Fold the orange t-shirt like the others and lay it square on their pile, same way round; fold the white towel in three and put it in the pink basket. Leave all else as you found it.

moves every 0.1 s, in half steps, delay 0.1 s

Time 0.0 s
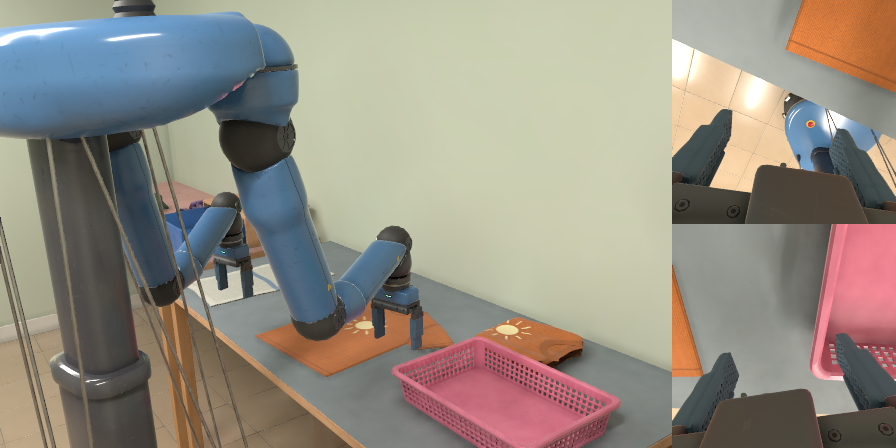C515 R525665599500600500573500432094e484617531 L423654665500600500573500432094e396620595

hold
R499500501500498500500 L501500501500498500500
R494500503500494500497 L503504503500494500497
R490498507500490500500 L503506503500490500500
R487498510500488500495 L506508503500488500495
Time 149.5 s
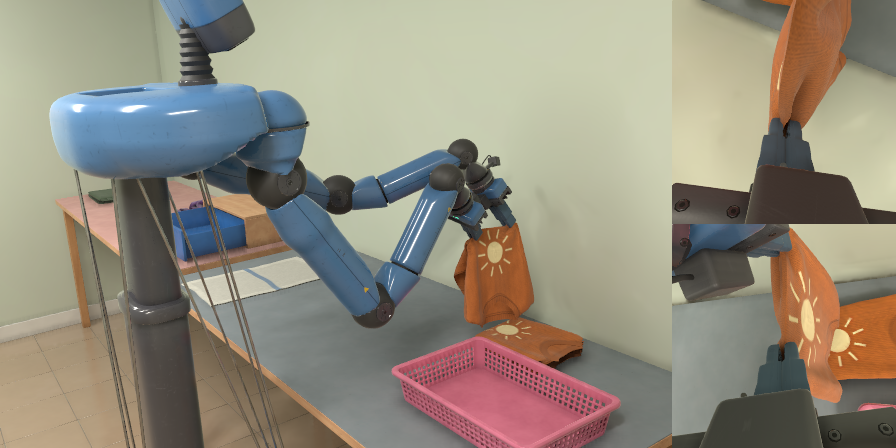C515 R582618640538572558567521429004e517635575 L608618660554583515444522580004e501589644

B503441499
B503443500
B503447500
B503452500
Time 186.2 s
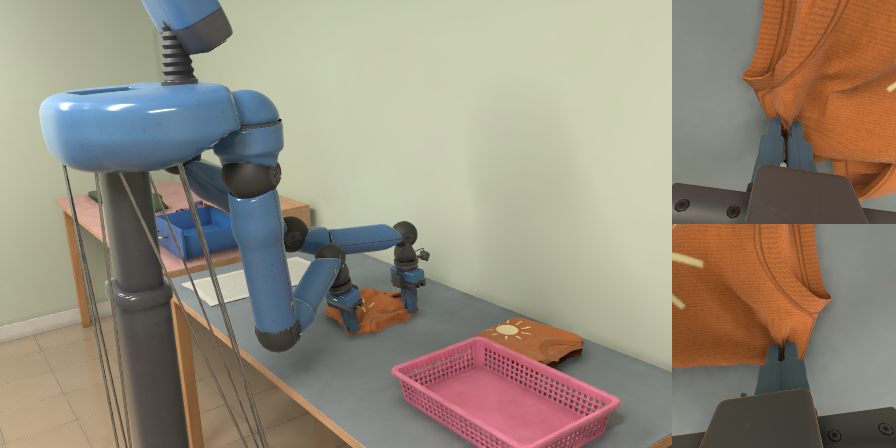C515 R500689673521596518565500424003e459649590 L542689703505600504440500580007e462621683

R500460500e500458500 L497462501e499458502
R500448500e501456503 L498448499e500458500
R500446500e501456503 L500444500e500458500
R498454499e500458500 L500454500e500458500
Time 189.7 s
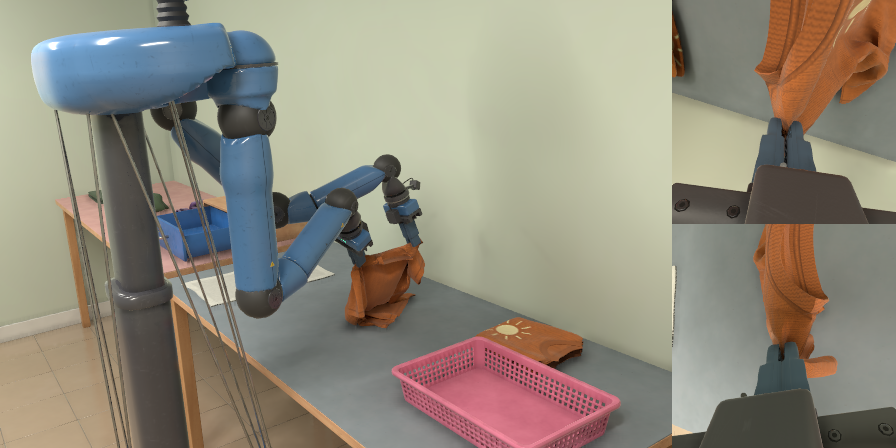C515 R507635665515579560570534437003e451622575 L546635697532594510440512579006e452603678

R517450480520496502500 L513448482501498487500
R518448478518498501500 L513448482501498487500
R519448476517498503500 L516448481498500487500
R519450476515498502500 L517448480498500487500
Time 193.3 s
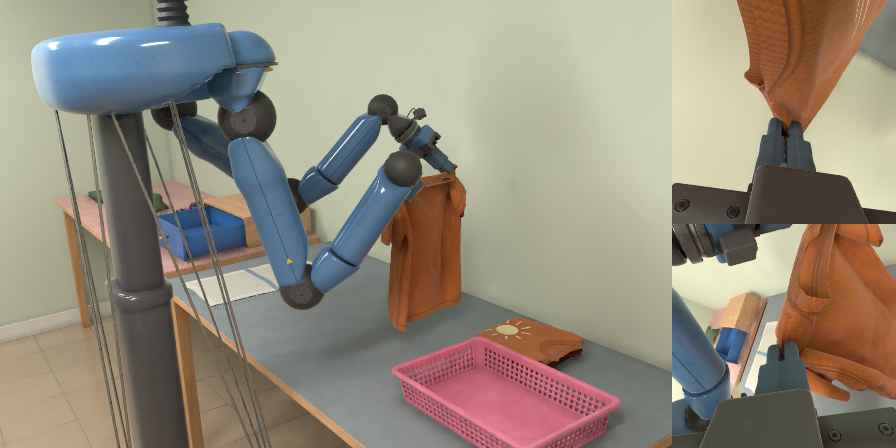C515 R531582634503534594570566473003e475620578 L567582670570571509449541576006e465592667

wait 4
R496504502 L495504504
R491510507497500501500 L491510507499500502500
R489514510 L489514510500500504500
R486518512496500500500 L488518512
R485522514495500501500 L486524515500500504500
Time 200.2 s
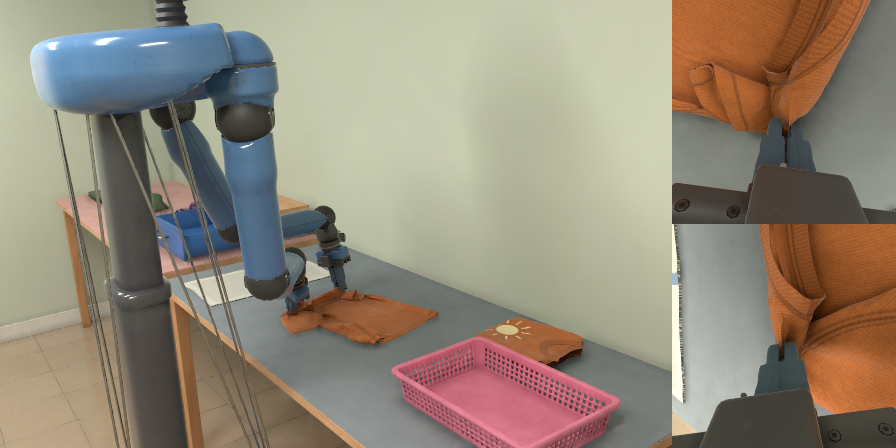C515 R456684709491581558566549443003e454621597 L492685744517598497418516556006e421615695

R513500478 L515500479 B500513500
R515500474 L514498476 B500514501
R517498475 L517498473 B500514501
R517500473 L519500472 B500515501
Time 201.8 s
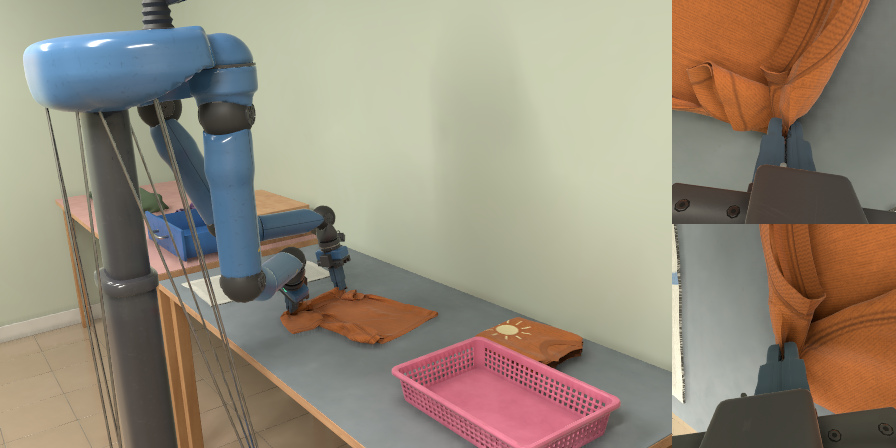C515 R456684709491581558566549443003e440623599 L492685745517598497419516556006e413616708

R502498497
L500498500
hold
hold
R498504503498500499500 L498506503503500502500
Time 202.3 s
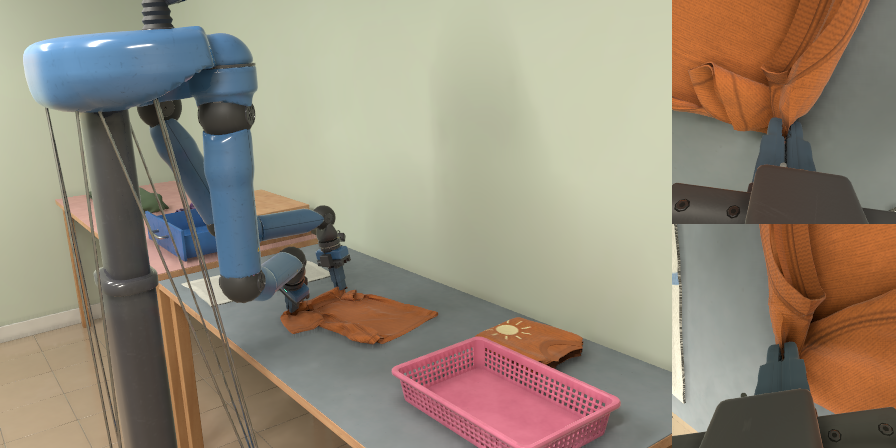C515 R456684709491581558566549443003e440623599 L492684744517598497419516556006e412616708

R494508506496500500500 L496514507507502504500
R494508506496500500500 L497514505510502504500
R497504505496500500510 L497510505510502504503
R498500503497500501506 L498506503509500505500
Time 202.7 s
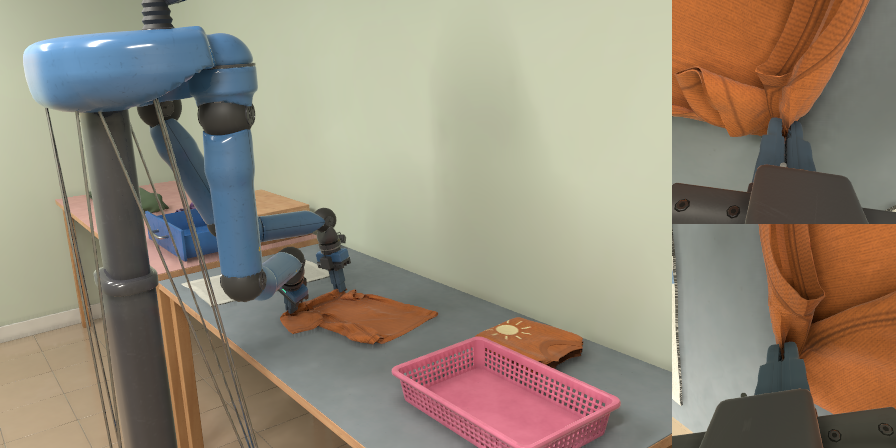C515 R455686710491582556566547441003e441623601 L491687745515599502419511557006e413616707

R497498501497500501516 L499502502507500504513
R498496499 L500500500505502503500
R500494500500500500521 L500500500504502500510
R500494500 L501500498504502500500
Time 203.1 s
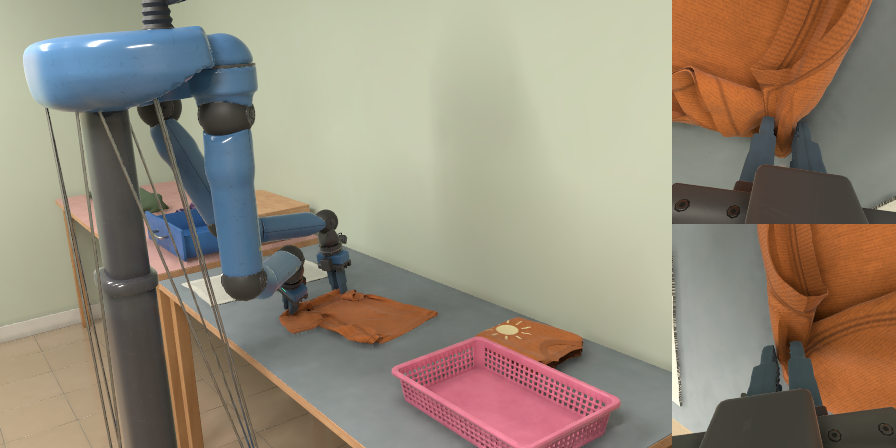C515 R455685710491583555566546441013e441623602 L491687746512599506419506558019e413615707

R500494500500500500528 L498500499503502502510
L500500500503502502500
R500498500500500500507 L500502500502502501507
L500502500502502501500
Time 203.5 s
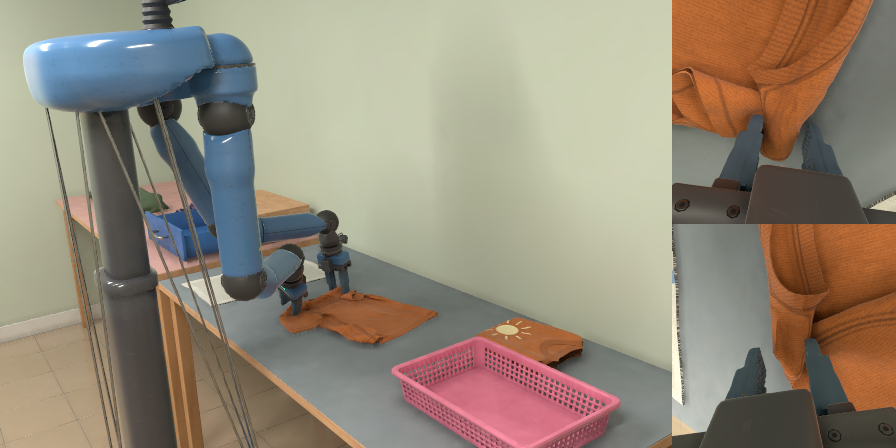C515 R455684710491583555566546441045e441623601 L491687746511599509420504560045e413616706

R499500502 L497502501
R493500507 L492502505502500501500
R486500515 L485502512
R480500521 L479500520
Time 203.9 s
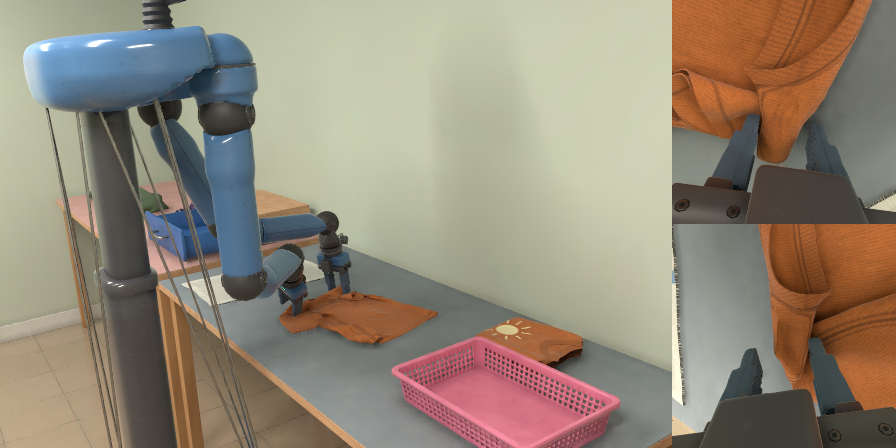C515 R454684711491583555566546441046e441623602 L490688746511599510420503560046e413616706

R478502524 L474500524
R478502524 L474502524
R478500524 L478502521
R478500524 L478500521
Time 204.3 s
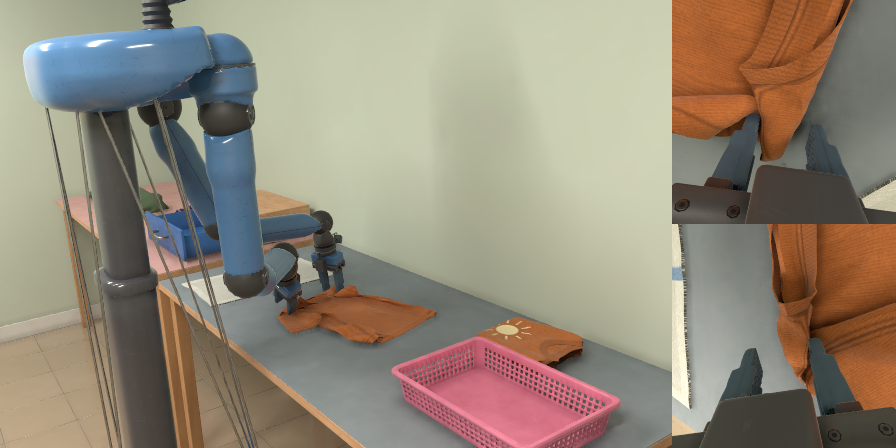C515 R449684717491583555566546441046e441622607 L484688752511599510420503560046e409617707

R479500522 L477498519
R480498521 L478498517
R481498519 L481500516
R486498515 L484498514
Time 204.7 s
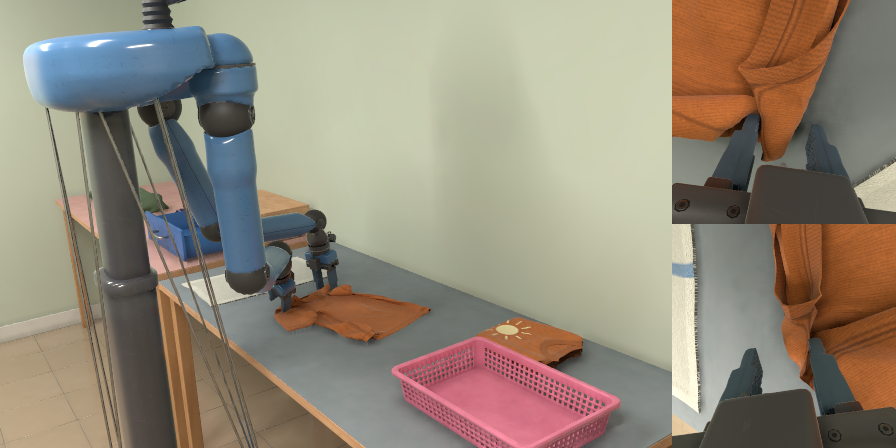C515 R445685721491583555566546441046e442622611 L480688756511599510420503560046e407618707

R495496509500500500497 L489496510500500500497
R498488503 L494488506
R500478500 L495480504499500502496
R499468497500500500497 L496466502
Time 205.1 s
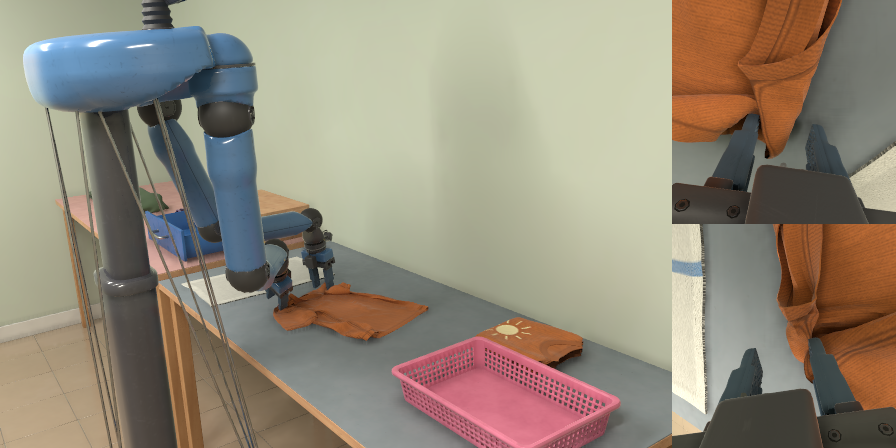C515 R443683723491583555566546441043e441622612 L478686758511599509420503560042e406618707

R500456500500500500497 L496456502
R500448500 L497448501
R500448500 L499448502
R500468500 L500468500
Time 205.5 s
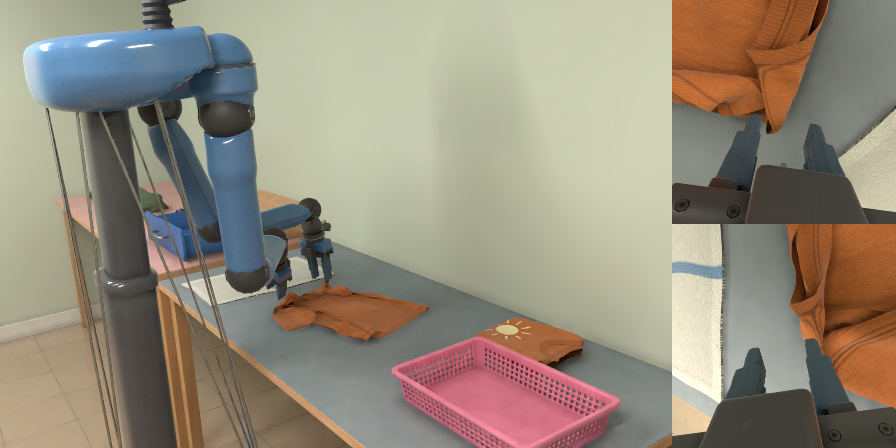C515 R444673723491583555566546441040e441622611 L477676758510599509420503560042e405618707

R499488502 L500490500500500500497
hold
hold
hold
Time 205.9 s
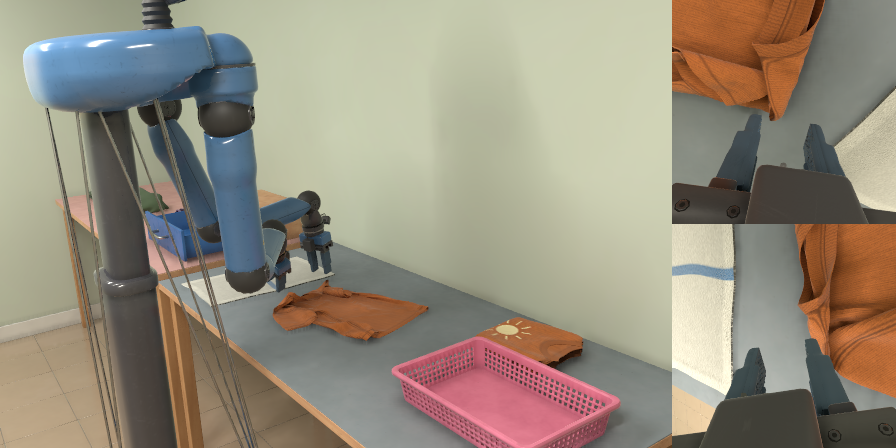C515 R443670723491583555566546441040e441622611 L477674758510599509420503560042e405618707

L500498500
hold
hold
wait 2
R504500498501498498500 L499498497500498500500
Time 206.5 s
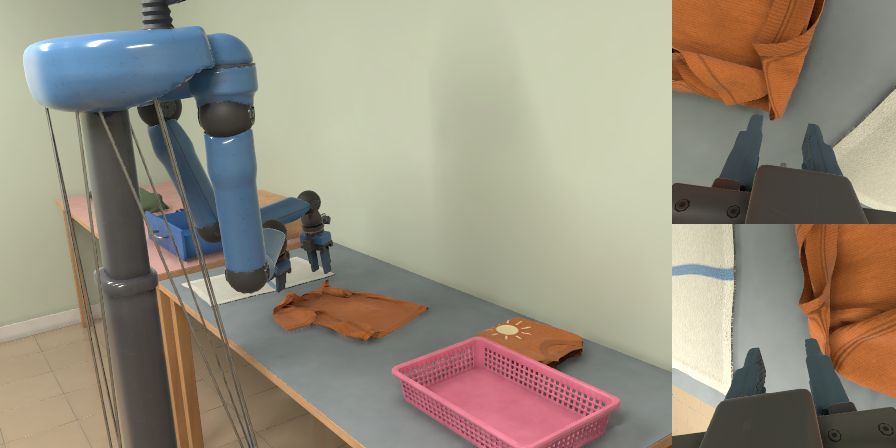C515 R443670723491583555566546441040e441622611 L477674758510599509420503560039e405618707

R510498495499494497500 L499498497500494500503
R514498492499492497500 L499496495498492499500
R519496493500490496500 L500496493498490499504
R522498490499486495500 L498494492496488500500
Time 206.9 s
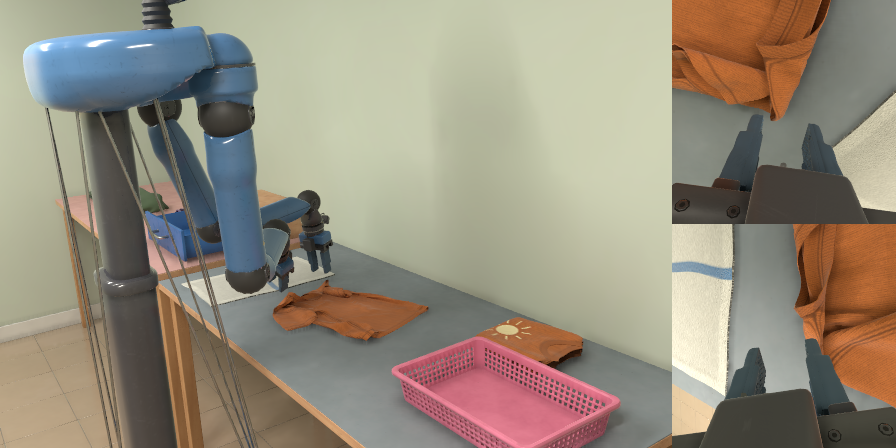C515 R446670722490583554570545445040e442622611 L477673757510599509417504556040e405618707

R523496489497484493500 L498494492496486500505
R528496489497482493500 L499494490497484498500
R531496488498480492503 L498494487496482500500
R534498486496478491500 L497494486494478499500
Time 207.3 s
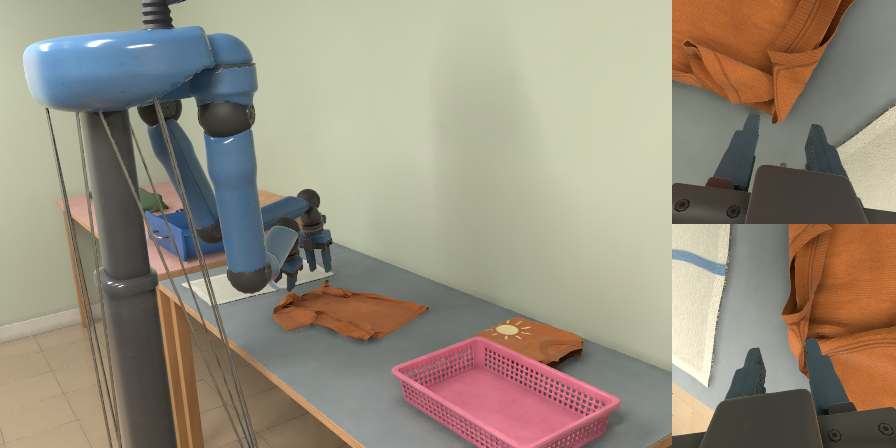C515 R451669720487585552578541453040e442622611 L476672755510599507412506547045e405618706

R537498485496476491500 L498494485494476499505
R540498485496474488500 L496496484494474499500
R541498483496472488500 L497496482494474499503
R543498484496470488500 L497496482494474499500
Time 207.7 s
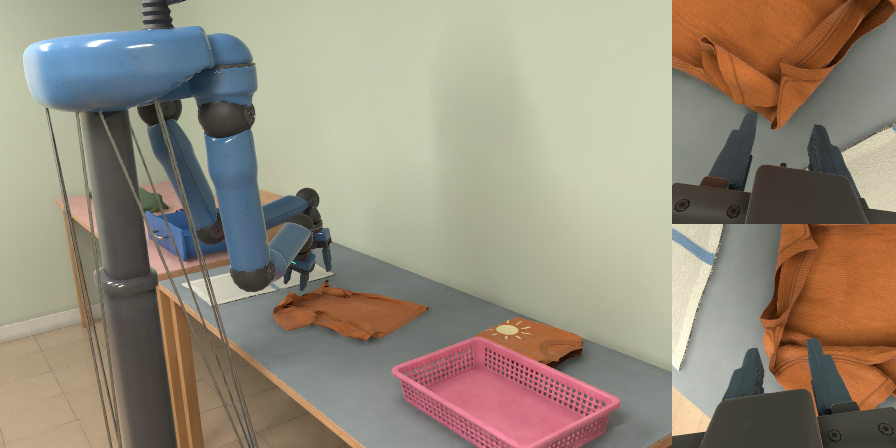C515 R461669716484587546590532470043e445622613 L476671751510599504404509527053e403619705

R542498486496470488500 L497496482494472499500
R541498487496470488500 L497498482492472498500
R541498487496470488500 L498498480492472498505
R540498489496470488500 L495498481494472499500
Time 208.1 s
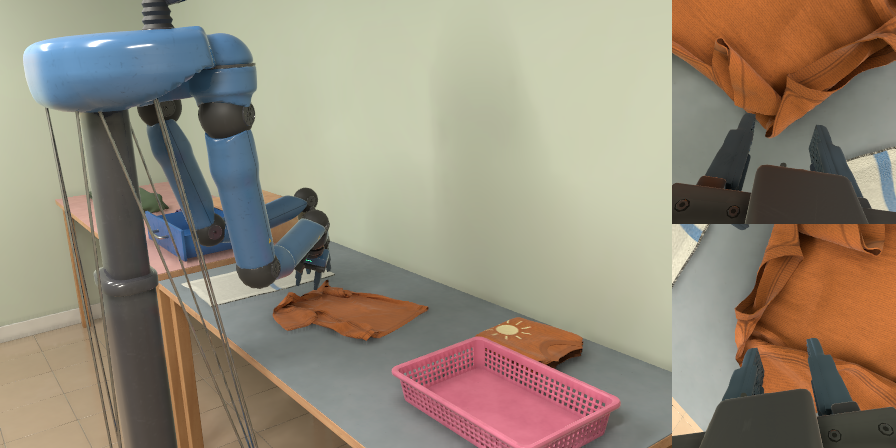C515 R470668713482590539597523492043e448621617 L475670747511599501401511505058e402619703

R537500490496470488503 L495500481494474499503
R537500492496472488500 L497500482493474500500
R538500491496472488500 L498500480493474500503
R537502492496474491500 L497502477493474500500
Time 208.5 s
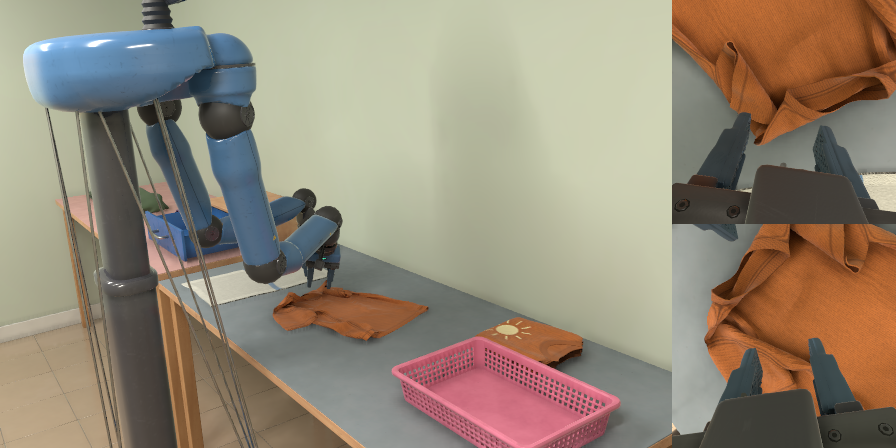C515 R479668711482593533598514513046e452619621 L475670743511599499402511484064e400620702

R539504493496474491500 L496504476495476501500
R540506496496474491500 L497506475495478501500
R540510496495476492500 L497506475495476501505
R540512496497476493500 L497508475495476501500
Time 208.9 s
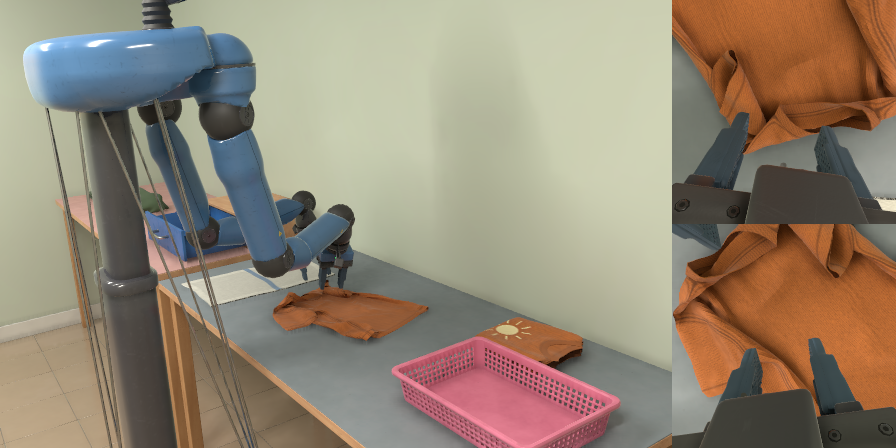C515 R487670710482595526594509532046e456617626 L474672738511599497406509466069e398621700

R540512496497474493503 L497510475495476501503
R537514497496474491500 L497512475495476501500
R534516498496476491500 L496514476495478501500
R530518497495476492500 L496514479493478503500
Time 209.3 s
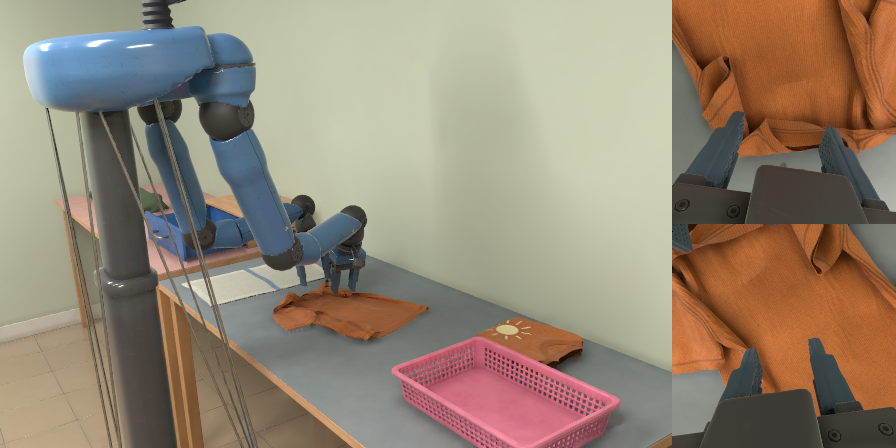C515 R495673709483596521588505547048e460615630 L473674733511599495413507451072e397621699

R526518500496474491500 L499514483493476503505
R521518501496474491500 L499514486495476501500
R516518500495476492500 L499516490495478501500
R509518501497482493500 L499518495495482501500
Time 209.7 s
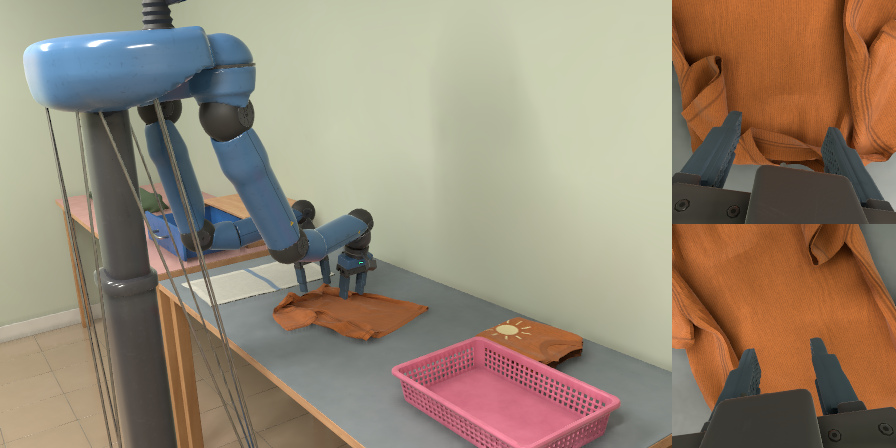C515 R500678709486598514576502565049e464612635 L473678729510599492424502435077e396621698

R503520499500488496500 L501518498497488501500
R502520501501492498500 L501518498500494500500
R503522499498496499500 L501518498500496500500
R503520499499496497500 L501518498499496502500
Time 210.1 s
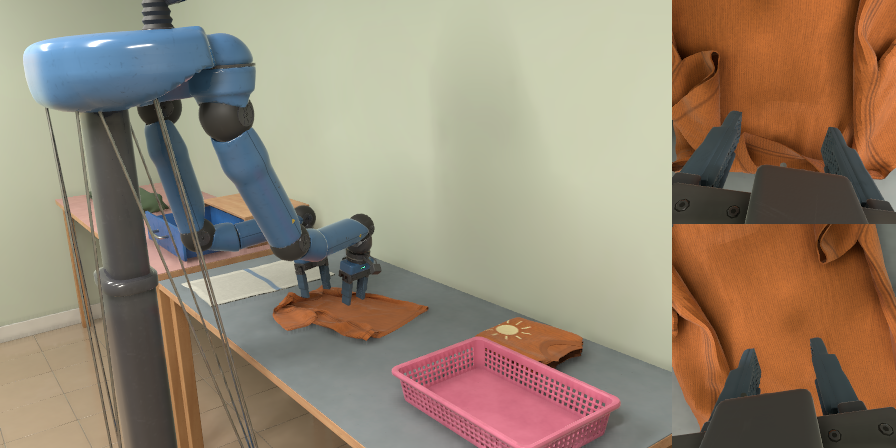C515 R501682709487598513571501570049e465611636 L473682729510599491429501430077e396621698

R500520500 L501516498500496500500
R500518500500498500500 L500516500500496500500
R500516500500498500500 L498516499
R500514500501498498500 L500512500498498499500
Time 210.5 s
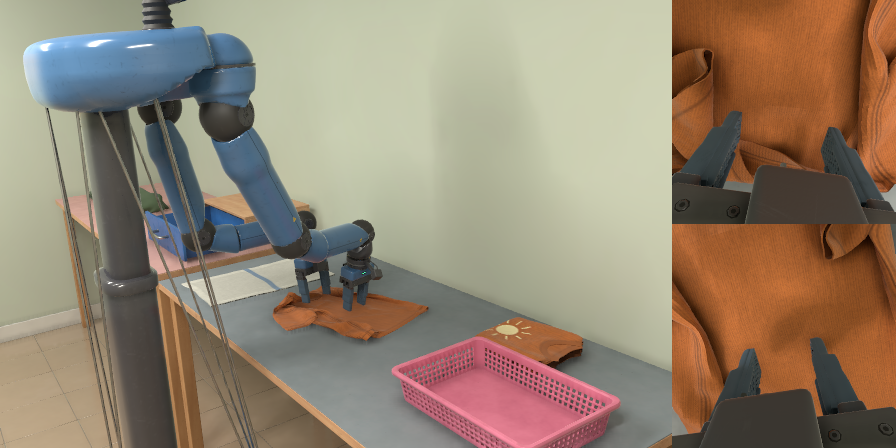C515 R501686709487598512570500572049e465611637 L473685728510599491431500428077e396621698

R500512500 L500510500
R500510500500498500500 L500508500500498500500
R500508500 L500506500
hold
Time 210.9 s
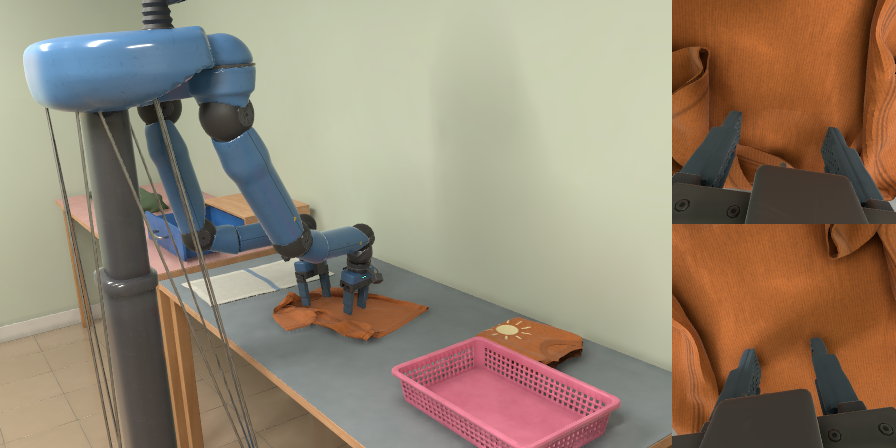C515 R501689709487598512569500573049e466610638 L473688728510599491432500427077e396621698

hold
L500500500
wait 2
R500502500
R500506500
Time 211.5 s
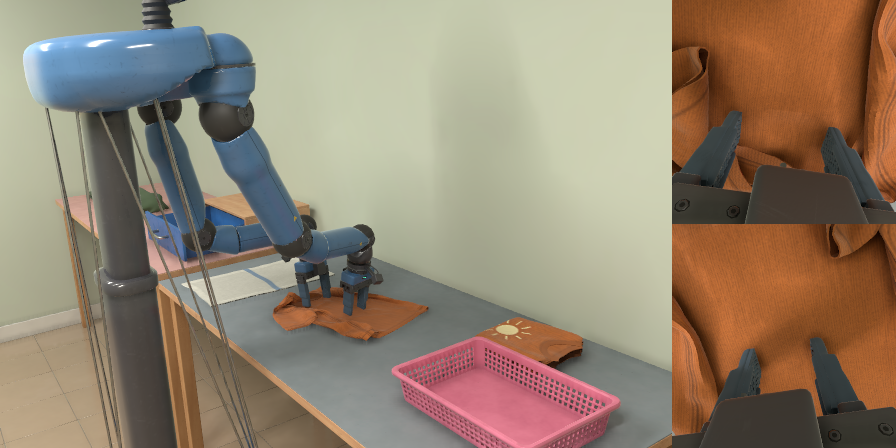C515 R501689709487598512569500573049e466610638 L473688729510599491432500427077e396621698

R500506500
R497506501
hold
hold
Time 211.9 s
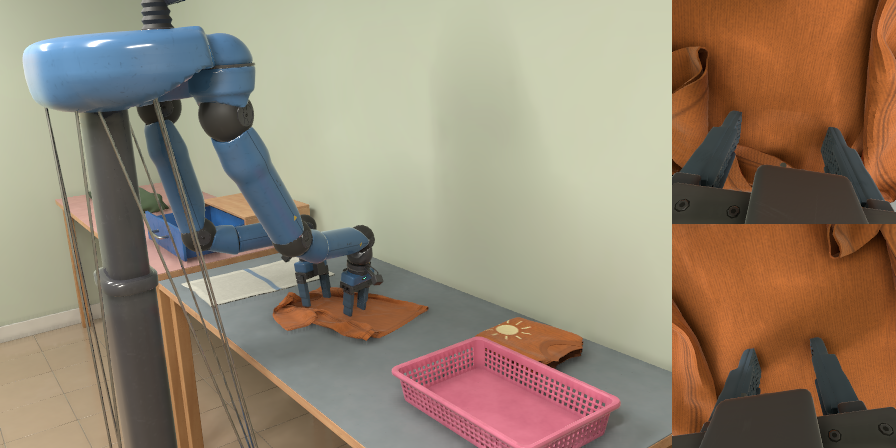C515 R501690709487598512569500573049e466610638 L473688728510599491431500427077e396621698

hold
R498508499
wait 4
L499502502
L498504503
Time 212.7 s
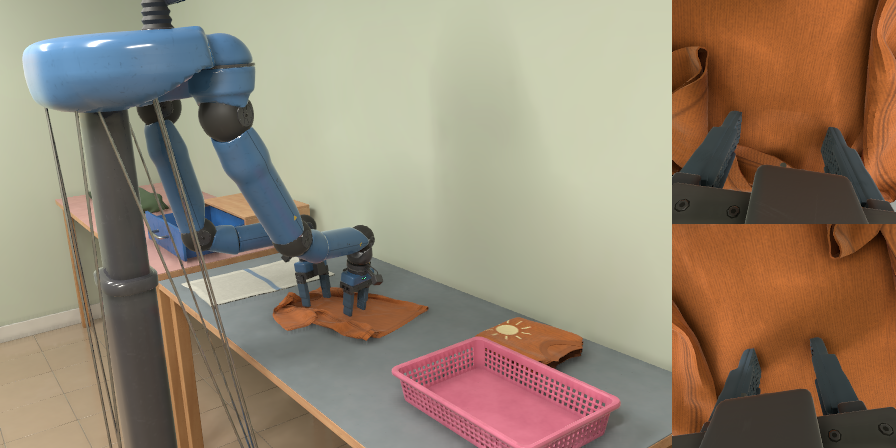C515 R501690709487598512569500573049e466610638 L473688728510599491431500427077e396621698

L495504504
L494504506
L493504507499500502503
L490502508499500502503
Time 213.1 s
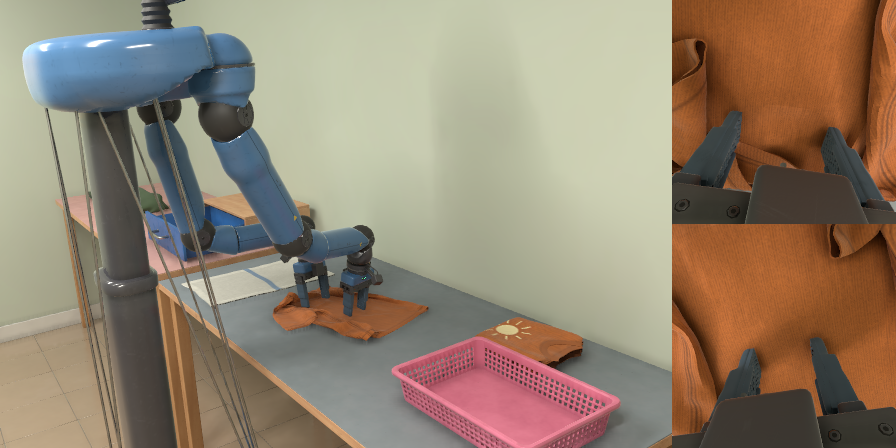C515 R501690709488598512569500573049e466610638 L472689730510599491432500427077e396621698

L489500510500500500505
L487500513
L483502516500498500505
L480500518
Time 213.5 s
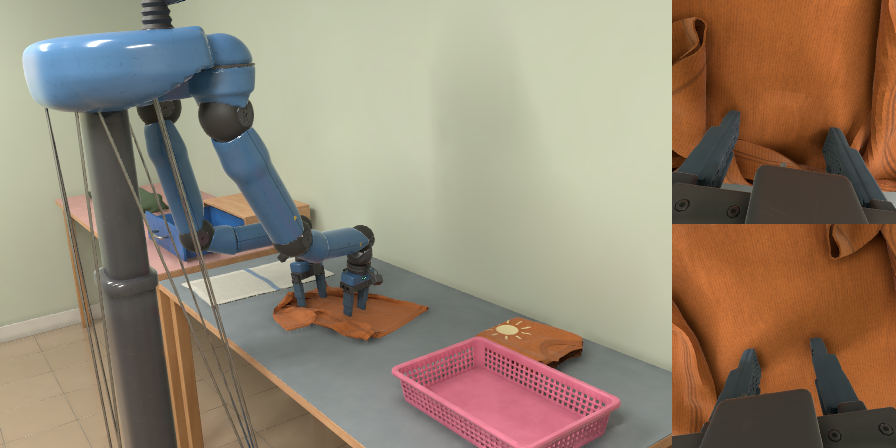C515 R501690709488598512569500573049e466610638 L469689732510599491432500427085e394621698

L479500520500500500503
L479500522
L478500521
L478500521
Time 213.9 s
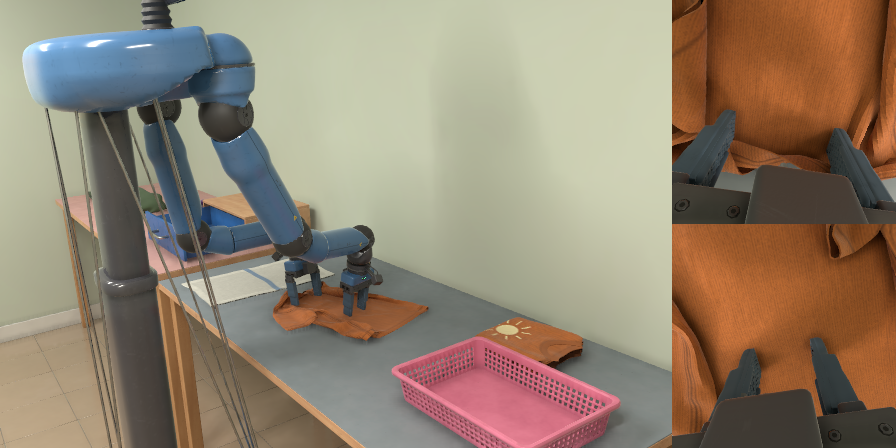C515 R501690709488598512569500573049e466610638 L464689737510599490432500427088e392622698

L478500521500500500503
L479500522
L478500524
L476500523
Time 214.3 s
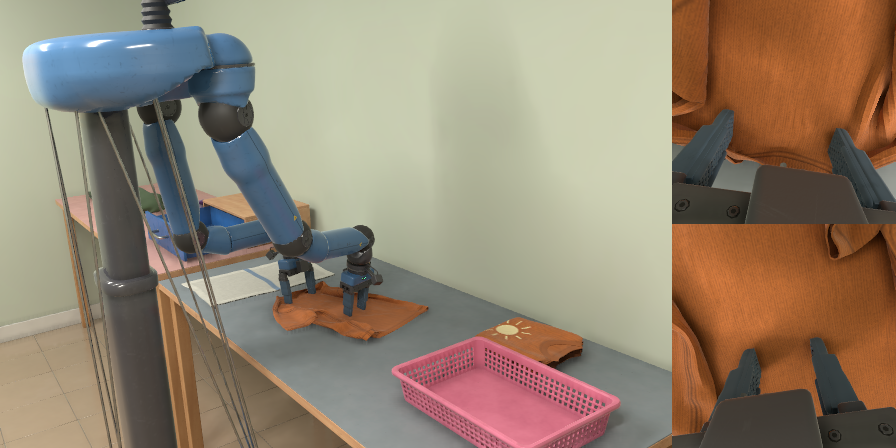C515 R501690709488598512569500573049e466610638 L459689741510599490432500427091e391622698

L476502523499500502503
L476502523
L478500524
L476500523
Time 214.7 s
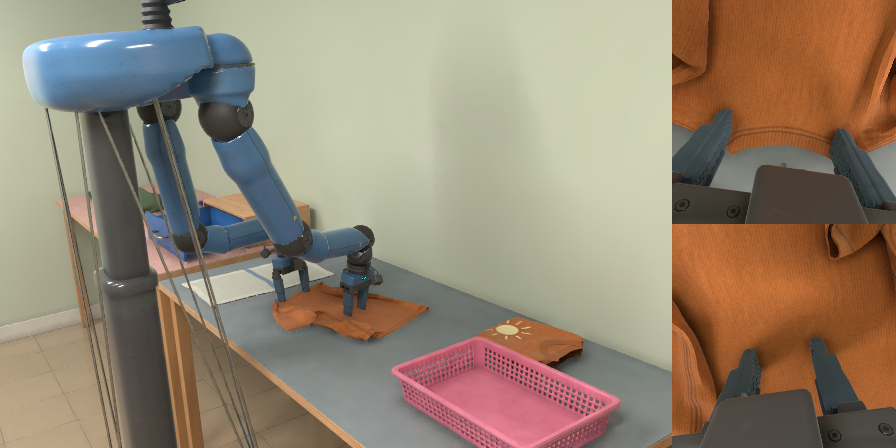C515 R501690709487598512569500573049e466610638 L453689746510599490432499427094e390622698

L475500525
L475500525
L476500523
L476498523
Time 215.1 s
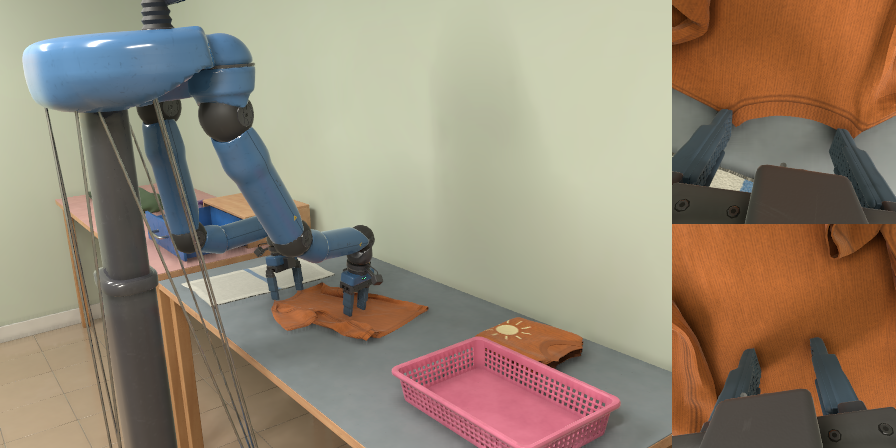C515 R501690709488598512569500573049e466610638 L448689751510599490432499427094e389622699

L476494523502500501500
L479486522
L481480519
L487476513
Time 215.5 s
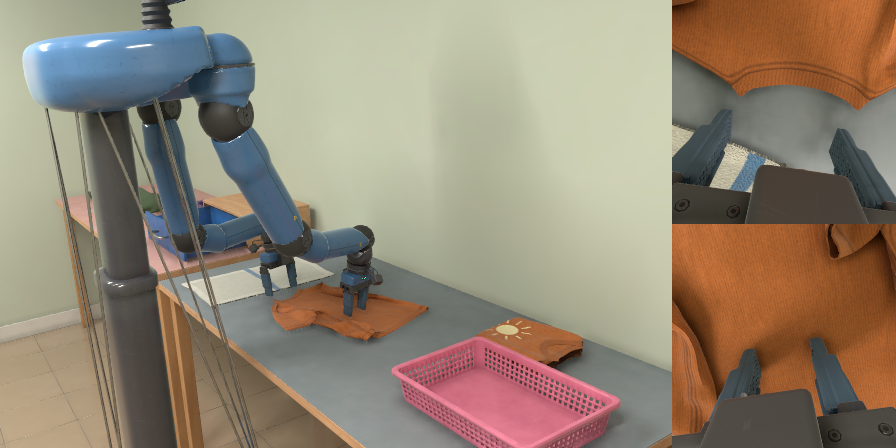C515 R501690709488598512569500573049e466610638 L443686756510599491432500427094e388622699

L493474507
L497472505
L499472502500500500497
L500472500
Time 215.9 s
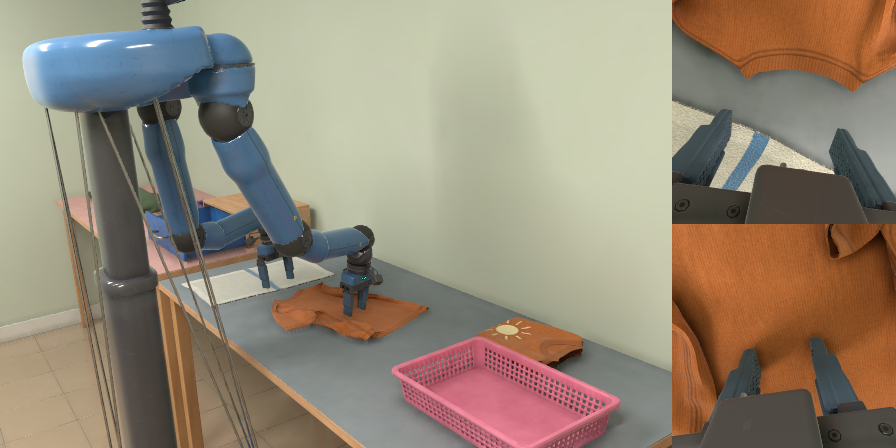C515 R501690709488598512569500573049e466610638 L442680757510599491432500427094e388622699

L500472500
L501476503
L501480503
L502482501
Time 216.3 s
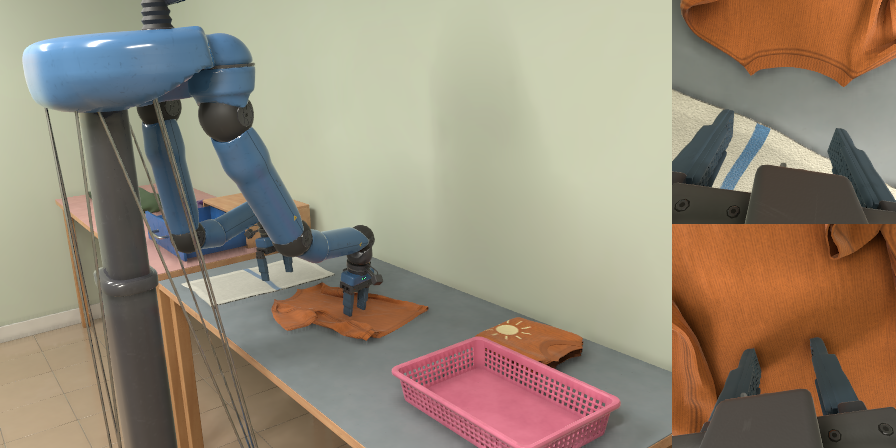C515 R501690709488598512569500573049e466610638 L442675757510599491432500427091e388622699

L502486501
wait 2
L500500500
hold
L501500498500500500496
L502498489499498502500
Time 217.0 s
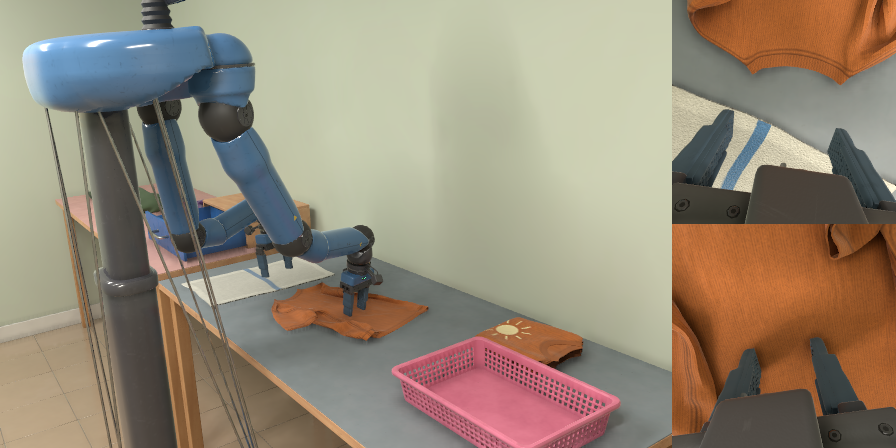C515 R501690709488598512569500573049e466610638 L442673757510599491432500427091e388622699

L503498476499494502489
L506496459499490502500
L508494444500488504482
L510494431499484506500
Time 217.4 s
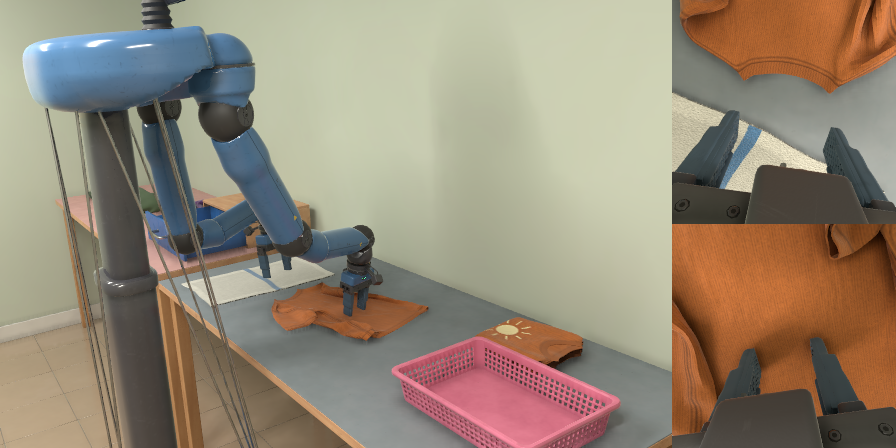C515 R501690709488598512569500573049e466610638 L443672750509599491436499423073e386622695

L511496420496482507489
L512498418496480507500
L513498421499480506490
L512498423499480506500
